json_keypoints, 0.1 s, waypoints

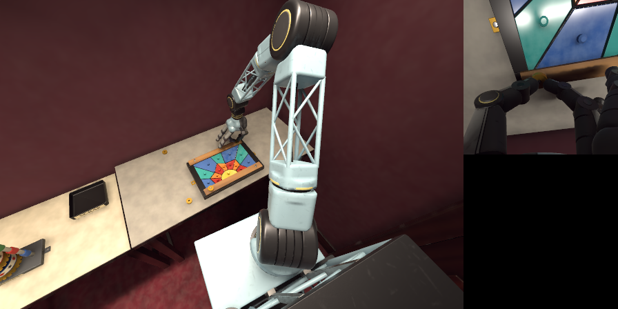R 672 -146 922, 1 0 -100, 11 99 0, 7, tips 0 -16 172, 30 109 169, 0 14 175, -30 108 170. Base. Head -24 52. Camera 8 174 1706, 57 -25 -79, -40 -92 0
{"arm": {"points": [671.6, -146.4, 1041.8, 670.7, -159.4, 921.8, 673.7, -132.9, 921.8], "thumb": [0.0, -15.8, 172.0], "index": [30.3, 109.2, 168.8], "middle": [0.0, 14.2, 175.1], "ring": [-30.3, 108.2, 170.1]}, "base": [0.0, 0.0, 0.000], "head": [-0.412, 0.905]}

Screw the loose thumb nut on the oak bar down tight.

{"arm": {"points": [670.8, -147.7, 1036.5, 662.9, -152.8, 916.5, 679.5, -141.6, 916.6], "thumb": [0.0, -3.1, 166.6], "index": [30.3, 99.0, 174.5], "middle": [0.0, -12.2, 161.8], "ring": [-30.3, 101.4, 173.4]}, "base": [0.1, 0.0, -0.001], "head": [-0.417, 0.905]}
